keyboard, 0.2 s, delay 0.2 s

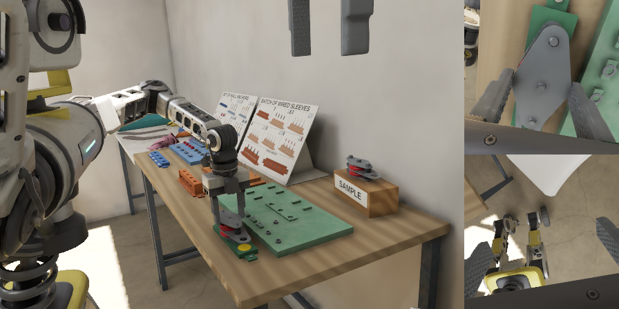R 89 -2 362, 0 100 0, 18 0 -98, 110. L -42 404 850, 0 100 0, 91 0 41, 58. Base. Camera 1308, -2 27 96, 100 9 0

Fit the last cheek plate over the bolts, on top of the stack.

L> f2 x10
